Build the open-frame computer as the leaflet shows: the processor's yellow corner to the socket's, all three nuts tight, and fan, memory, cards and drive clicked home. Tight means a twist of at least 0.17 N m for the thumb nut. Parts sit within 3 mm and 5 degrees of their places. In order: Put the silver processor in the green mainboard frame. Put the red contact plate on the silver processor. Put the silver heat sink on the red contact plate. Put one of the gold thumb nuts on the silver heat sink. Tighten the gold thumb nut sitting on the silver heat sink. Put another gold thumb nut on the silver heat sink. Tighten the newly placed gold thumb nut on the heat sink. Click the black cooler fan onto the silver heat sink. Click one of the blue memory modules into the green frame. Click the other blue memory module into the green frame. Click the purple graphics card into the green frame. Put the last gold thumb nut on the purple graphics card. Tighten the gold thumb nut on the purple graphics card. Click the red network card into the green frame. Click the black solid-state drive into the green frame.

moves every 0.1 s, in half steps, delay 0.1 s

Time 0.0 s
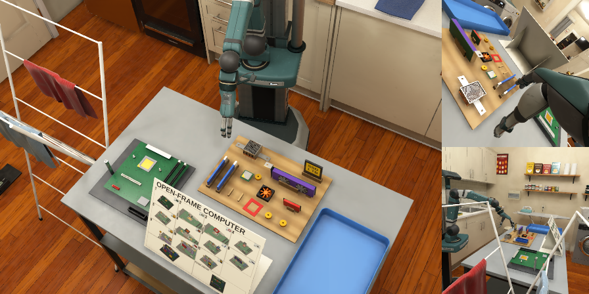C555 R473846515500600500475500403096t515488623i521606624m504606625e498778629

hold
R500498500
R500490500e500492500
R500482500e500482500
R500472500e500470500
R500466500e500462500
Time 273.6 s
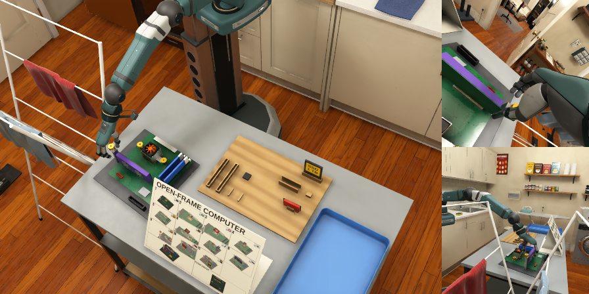C555 R359856499499600500440500420034t517523624i524572625m506572625e424771590

R519498530
R503500532502502499500
R487500533502506499500t499499500
R470502534m500495499
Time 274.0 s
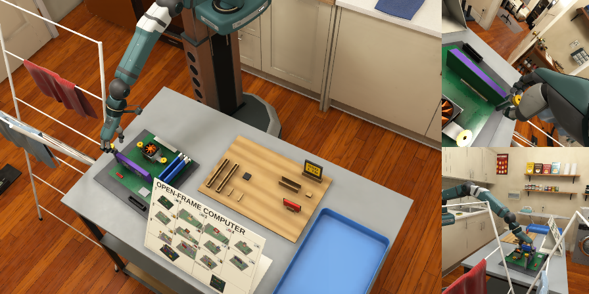C555 R360855505499600500439500421040t516522624i524573626m507581627e425764592

R463502529500508500500m499490498
R461502515m499489498
R462502496i498492499m500493498
R473502472i498493499m501500500
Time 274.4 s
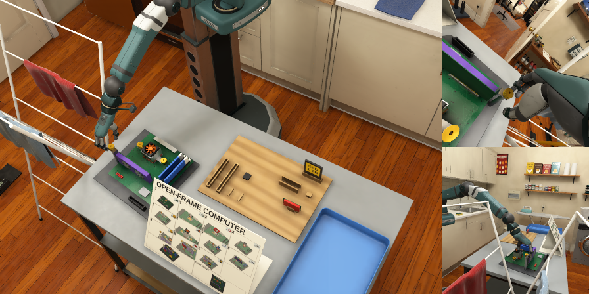C555 R354855507499600500436500423035t515521624i524573625m506570625e421767593

R486502458500498500500i500498500m500502501
R507500460500496500500i500501500m500503501
R518500470500496500500
R528498475500496500500t503503500
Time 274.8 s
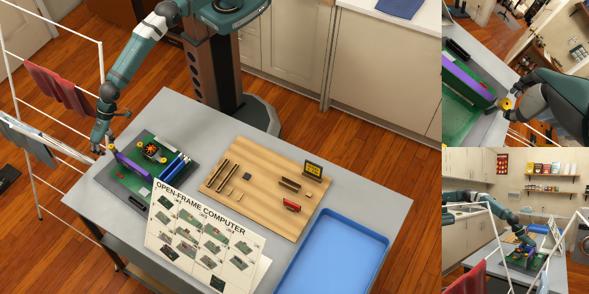C555 R353856500500600501438500422041t510516624i524572625m507572625e421777590

R532500482500496500500t506506500
R530498497t507509500
R527498515500498500500t504507499
R524498526t500501500
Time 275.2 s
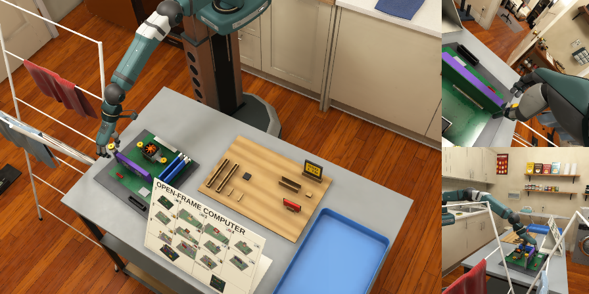C555 R360856499500600501440500420034t517523624i524572625m507572625e424771590

R519500530500500500500
R501500533500504500500
R485500534500506500500t499499500
R472502533500506500500m499495499
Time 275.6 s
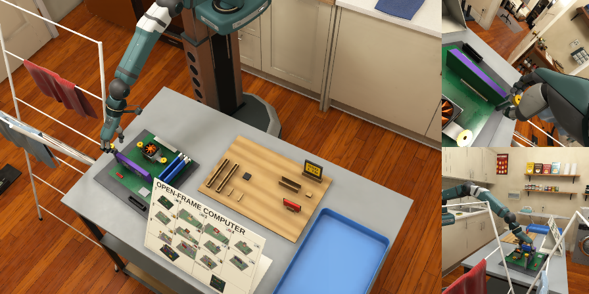C555 R360855505499600500438499421040t516522624i524573625m508581627e425764592

R465502529502506499500m498490498
R461502515502506499500m498489498
R462502496i498492499
R472502475i499492499m501500500
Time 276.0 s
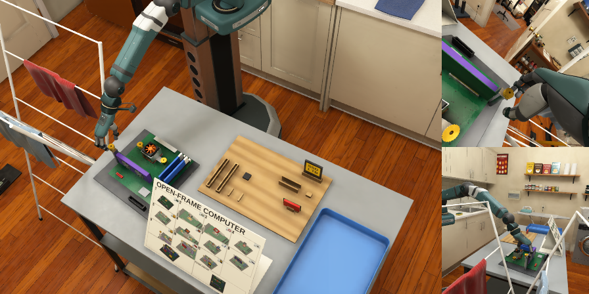C555 R354855507500600500436500423035t515522624i524573625m506570625e421768593

R486500460500498500500i500498500m501502500
R507500458500496500500i500501500
R520500467500494500500
R528498475m500501500
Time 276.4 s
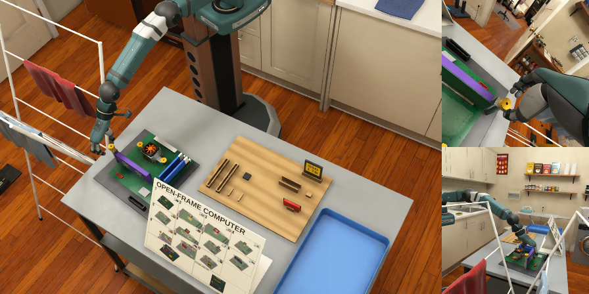C555 R354856500500600501439501421042t510515624i523572625m507572625e421777590

R532500482498496501500t506506500
R530500497t507509499
R527500515500498500500t504507499
R522498527t500501500
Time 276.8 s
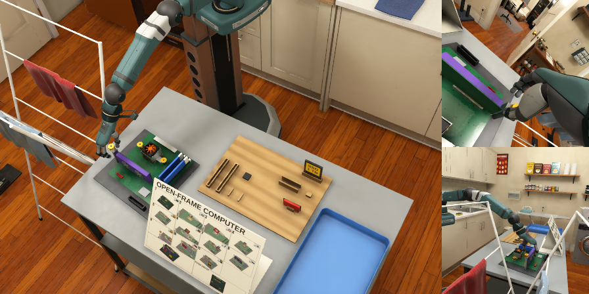C555 R360856499500600500440500420034t517523624i523572625m507572625e424771590

R521498529
R512500519
R503500510t499499500
hold
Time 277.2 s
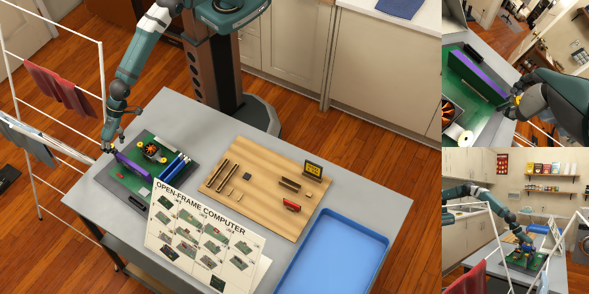C555 R362855503499600500440500420037t516522624i523572625m507576626e425765592

Rm499495499
R499500504m499494499
R492502515500502500500m499493499
R481502526500506500500
R470502534499508498500m499491498
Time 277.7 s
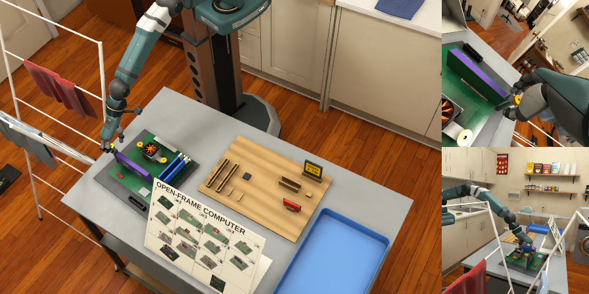C555 R361855504499600500439499421039t515521624i523572625m507579627e425764592

R463502531501508498500m499488497
R461502517502506499500m499487497
R463502496i499492500
R473500472500500500500i499493500m500502501
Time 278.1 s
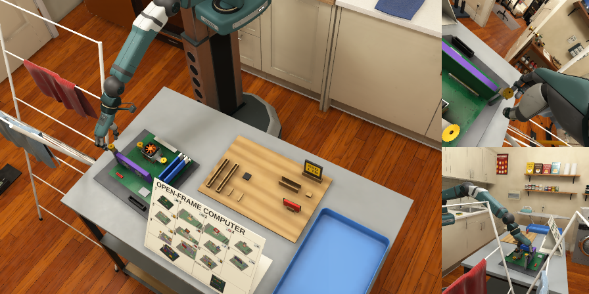C555 R354855507500600500436500423034t515521624i524573625m506567624e421768593

R488502458500498500500i500498500m501505501
R505500459500496500500m501505501
R518500470500494500500i500501500
R529498477
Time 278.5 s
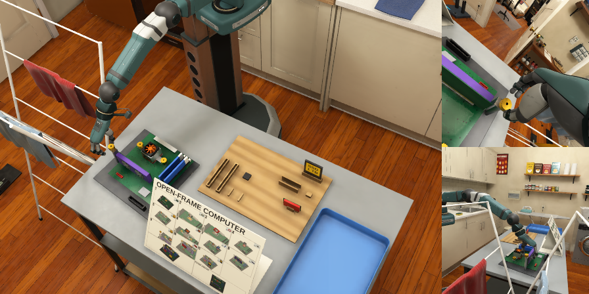C555 R353856500500600501438501422040t510516624i524571625m507572625e421777590

R532500482498496501500t506507500i500501500
R530500497t507509500
R525500516500498500500t504507500
R522498527t500501500
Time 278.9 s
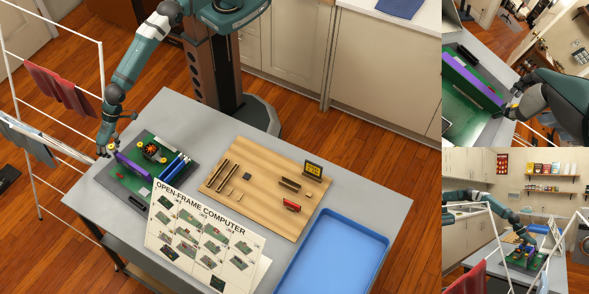C555 R360856499500600500440500420034t517523624i524572625m507572625e424771590

R519498530500500500500t499499500
R503500532500502500500t498498500
R487500533500504500500
R472500533500506500500
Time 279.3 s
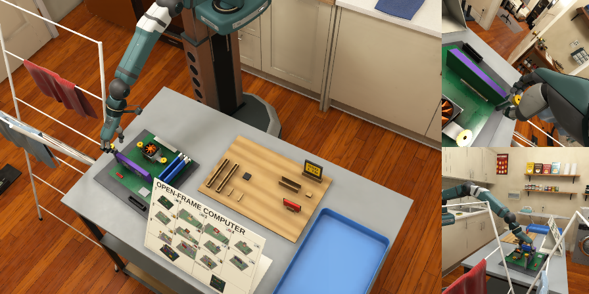C555 R361855504499600500439499421039t515522624i524572625m508580626e425764592

R463502529501508498500m498490499
R459502516m498489498
R463502500502504499500i498492499m499493498
R475500493500502500500i498493499m500500499
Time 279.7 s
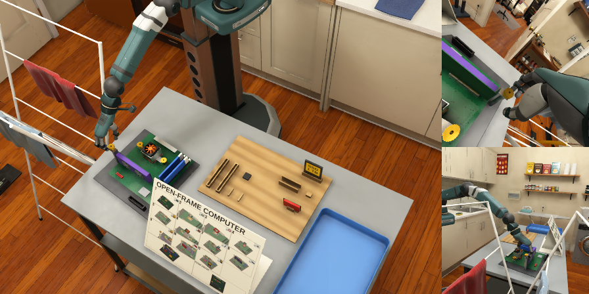C555 R353856507500600501436501423034t515521624i524572625m506569624e421767593

Ri500498500m501502501
R499500498i500501500
hold
R502500499501498502500t500501500i500500501m500499500
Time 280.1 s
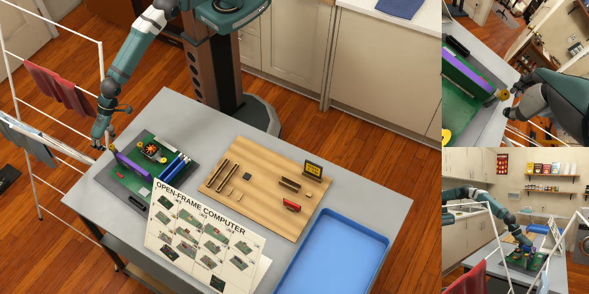C555 R353856506500600501436500423035t515522624i524572625m507572626e421769593

R505500496504490505500t500506499i500497500m500497499
R510500493506480513500t500501500i501500500m500499500
R514500492509472516500i500499500
R516502491510468520500
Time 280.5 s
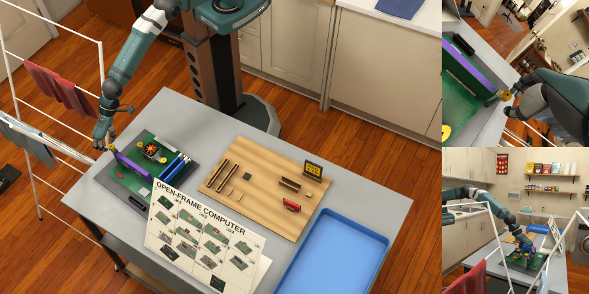C555 R354856505492600504446499416032t515524624i524571625m507570625e422768592

R516502491512466519500
R516502491510468520500
R515500494509474516500
R511500495506478513500
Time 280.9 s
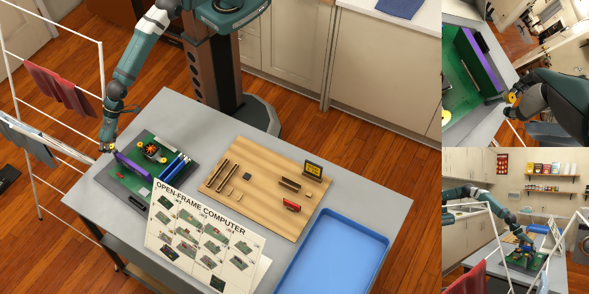C555 R357856504478597508465500406032t515523624i524570626m507570625e424767591

R507500496504488507500
hold
hold
R500500500500500500500t500505500i500494500m500495500
hold
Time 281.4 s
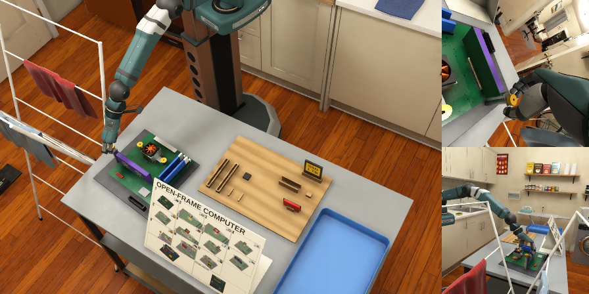C555 R357856503474596508470500405032t515523624i524570626m507570625e425767591

Rt500505500i500494500m500494500
Rt500505500i500499500m500499500
Rt500504500i500500499
Rt500504500
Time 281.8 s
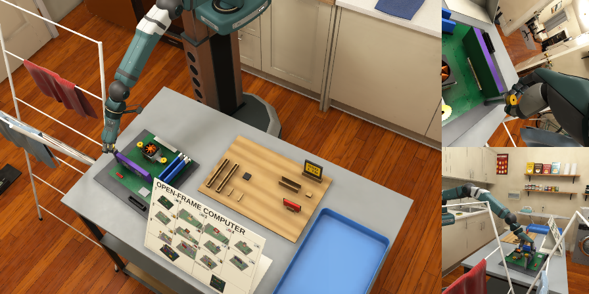C555 R357856503474596508470500404021t515530624i524566626m507567626e424767591

Rt500504500
Rt500502500
Rt501509497i499495499m499493498
Rt502519492i498489497m499488495
Rt503527489i498485496m499485494
R499500502498508494500
R499500502495516489500
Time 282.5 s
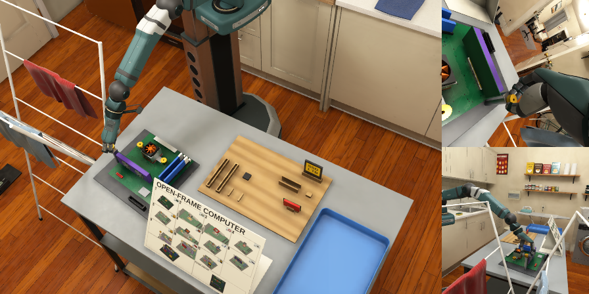C555 R357856503474596508470500405016t516534624i524566625m506565625e424767591

R496502501493524483500i498486495
R494502502493528481500
R493502504492530479500
R493502504490530480500
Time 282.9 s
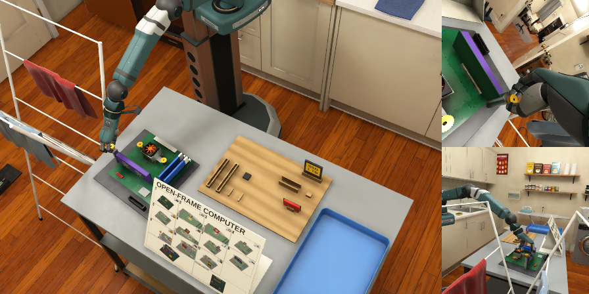C555 R357856503489599506452500412015t513534624i524564625m506565625e423769591

R493502506489530482500
R492502509487530483500
R492504509487532483500
R492502509487530483500
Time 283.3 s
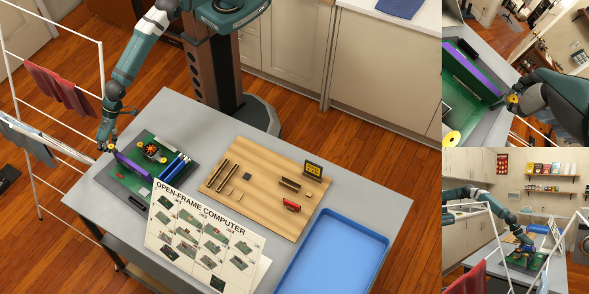C555 R357856503500600499437500423015t513534624i524564625m506565625e423769592

R493502510485530485500
R493504510485528485500
R493502510487524489500t508525490
R493502510489520491500
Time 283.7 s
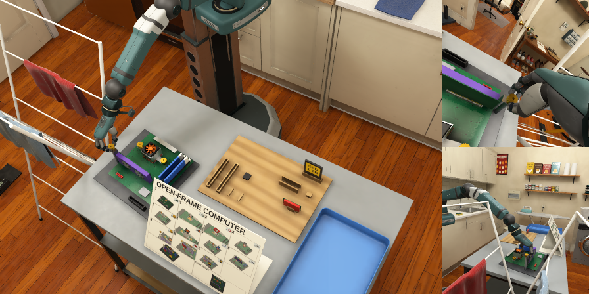C555 R357856504510599487422500438015t512535623i525565625m506564625e422767593

hold
Ri497484495m500491496
hold
R499502502
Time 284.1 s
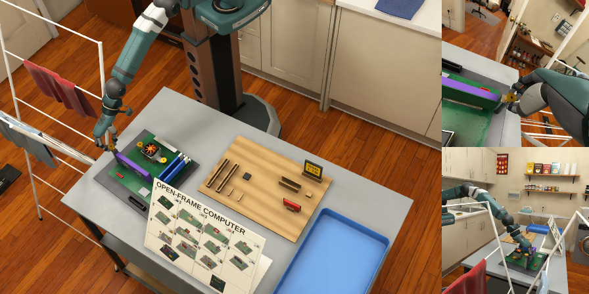C555 R356857504512598484419500442014t514535623i525566625m506562624e422766593

Rt505518493i497487496m500494498
Rt502506498i499496499m500498499
Rt500499500i500501500m500501500
Rt500497500i500503500m500503500
Rt500495500i500505500m500505500
Rt501488500i499508499m500509500
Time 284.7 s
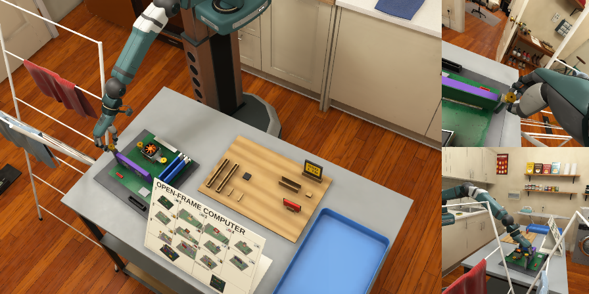C555 R356857505512598484419500442021t514532624i526570625m506565624e422766593

Rt501490501i498505500m500506501
Ri499499500
Ri499497500
hold
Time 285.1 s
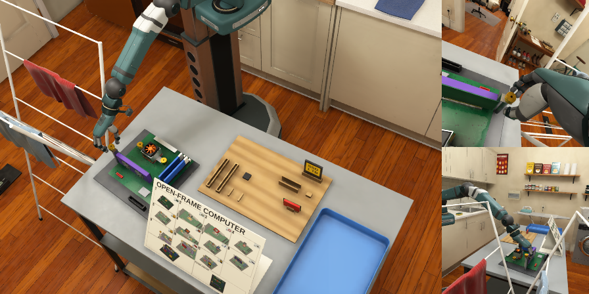C555 R356857505512598484419500442035t515522625i524572625m506571625e422766593

hold
R502498499504492505500t500501500i500499500
R503498497507484510500
R503498495510476514500
R503500495513472517500
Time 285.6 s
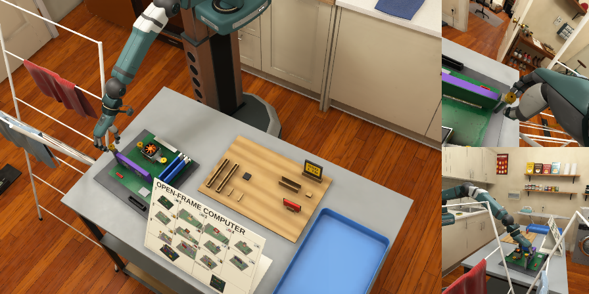C555 R356857504508599488423498436034t515522625i524571625m506571625e422766593

R505498496513470517500
R505498496513472517500
R505498496511472518500
R503500497513472517500
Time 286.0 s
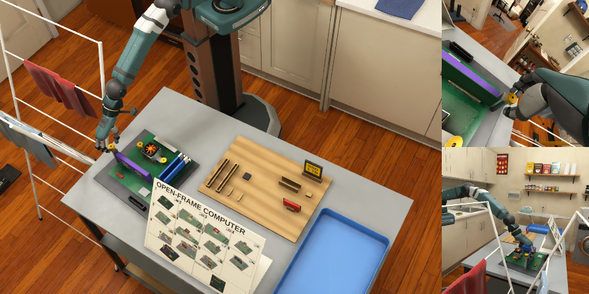C555 R357856504497600498438497422034t515523625i524571625m506571625e423767592

R505500496514470519500
R505500496514470519500
R505498496511472518500
R504498499511474516500
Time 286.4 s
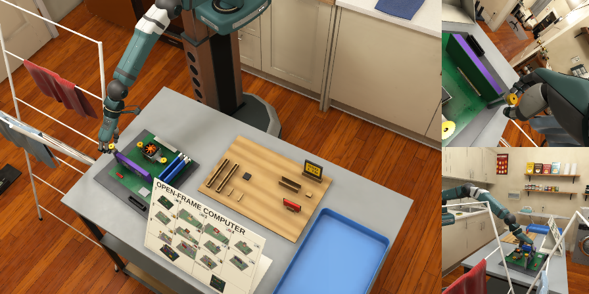C555 R357856504484599505456498410034t515523625i524571625m506571625e424767591

R504500499510478514500
R504500499507482510500
R501500498504490507500
hold
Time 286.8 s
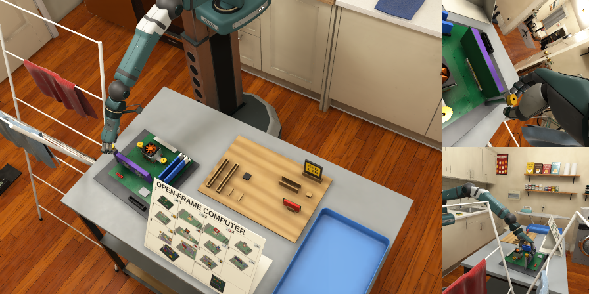C555 R357856503474596508470500405034t515523625i524571625m506571625e425767591

R500500500
Rt500505500i500496500m500495500
hold
Rt500505500i500496500m500495500
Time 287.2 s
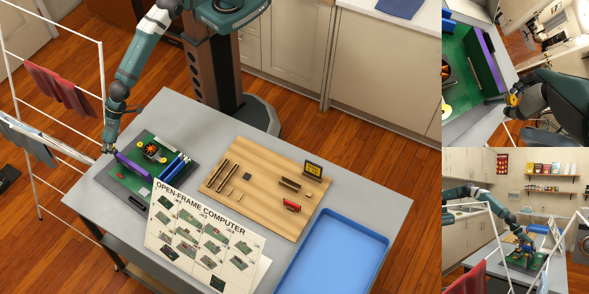C555 R357856503473596508471500404027t515526625i524568625m506568625e425767591

Rt500505500i500496500m500495500
Rt500505500i500496500m501500500
Rt500505500i500501500m500501500
Rt500500499i499500500m500498499
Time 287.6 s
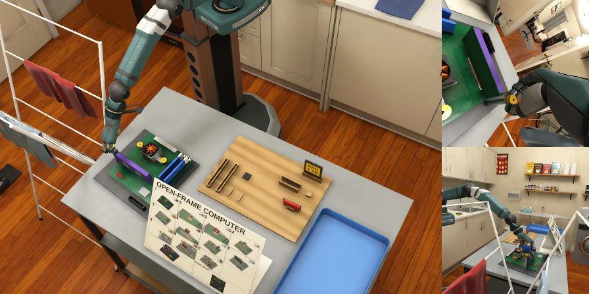C555 R357856503473596508471500404021t515531625i524567625m506567626e425767591

Rt501509497i499494499m499492498
Rt502519493i498488497m499487495
Rt502523492i499487496m500486495
R501500502499502498500t502524491i498487496
R501500502498508494500t501520493i499488497m500489496
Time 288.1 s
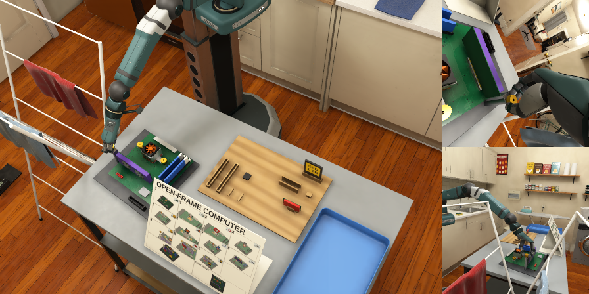C555 R357856503474596508470500404017t516533624i524565625m506565625e425767591

R499500502497516488500t501523492i498487496m499487495
R497502503493522483500t502525490i498486496m499485494
R495502504492528479500
R495502504490530480500
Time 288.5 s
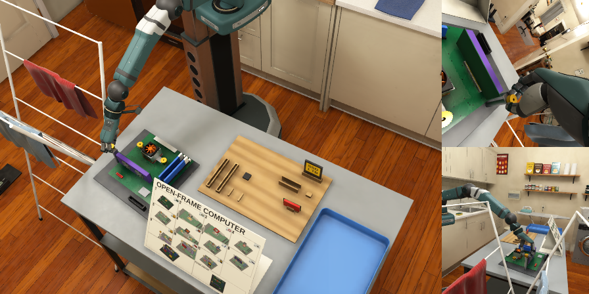C555 R357856503485599507457500410016t514534624i524564625m506565626e424768591

R495502504490530480500i498487495
R493502506489530482500
R491504507489530482500
R492502509487532483500
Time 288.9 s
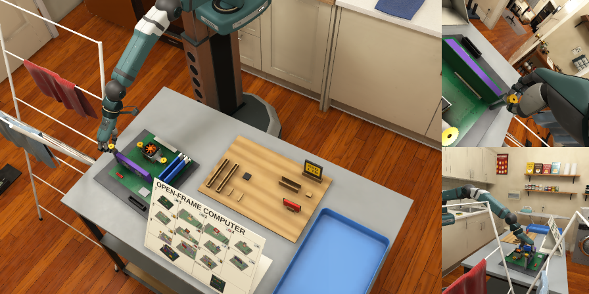C555 R357856503497600502441500419015t512534624i525563625m507565625e423769592

R492502509487532483500t507524490
R493502510485530484500
R493502510485528485500t509524490m499485493
R493504510487524489500
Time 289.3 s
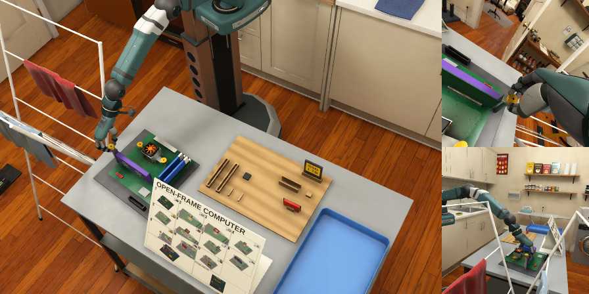C555 R357856503508599491426500433015t511535623i526564625m507565626e422767593

R495502510489520491500
Rt510523491i495486495m499487495
hold
Rt509522491i496483494m499490496
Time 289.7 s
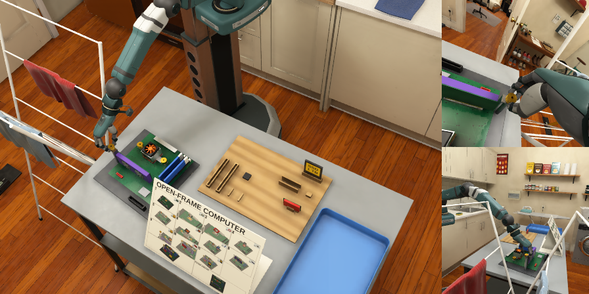C555 R356857504511598484419500442013t513535623i525566625m506561624e422766593

R500502500
Rt505517494i497486496m500497499
R500500500t502506498i499495499m500499500
Rt500499500i500501500m500501500
Rt500497500i500503500m500503500
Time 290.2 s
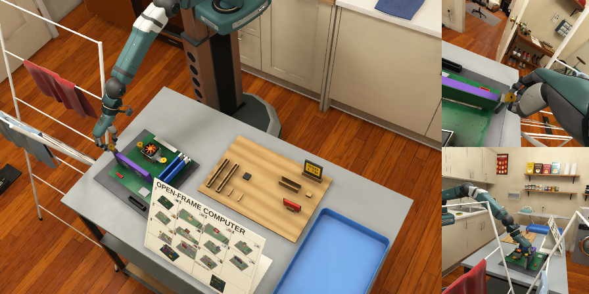C555 R356856505511598484419500442013t514535623i525567626m505559623e422766593

Rt500495500i499505500m500505500
Rt501489500i499508499m501511501
R500500500t501490501i499505500m501513502
Ri500499500m501508502
